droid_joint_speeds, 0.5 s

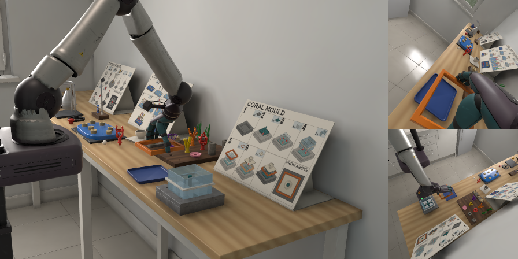R joints -6 42 -1 101 -123 -49 51, 489 162 132, 0 3 -100, 0 100 3, 96, tips 15 -23 117, 21 117 118, 5 116 120, -12 116 117, -28 106 101. Torso joints 793. Base. Camera -187 -1133 573, 52 82 -25, 85 -53 3

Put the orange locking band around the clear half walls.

[0.41, 0.04, -0.19, -0.13, -0.23, -0.39, -0.26, 0.00, 0.000, 0.000, 0.000, 0.001, 0.004, -0.002, 0.000, 0.000, 0.000, -0.002, -0.003, 0.001, 0.000, 0.000, 0.000, -0.001, 0.000, 0.000, 0.000]
